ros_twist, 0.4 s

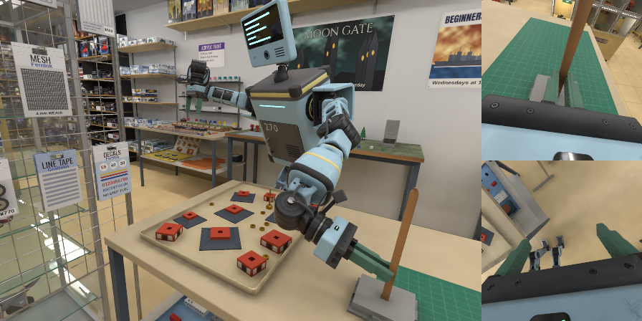R 438 -278 314, 17 0 -98, 0 -100 -1, 110. L 520 713 79, -30 91 -30, 95 32 -1, 11. Base. Camera 976 865 386, -58 -78 -25, -81 59 3

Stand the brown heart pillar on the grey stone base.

right_twist: {linear: {x: 0.000, y: 0.000, z: 0.000}, angular: {x: 0.00, y: 0.00, z: 0.00}}
right_gripper: {position: 0.110}
left_twist: {linear: {x: 0.001, y: 0.000, z: -0.016}, angular: {x: 0.00, y: 0.00, z: 0.00}}
left_gripper: {position: 0.000}
cmd_vel: {linear: {x: 0.000, y: 0.000}, angular: {z: 0.000}}
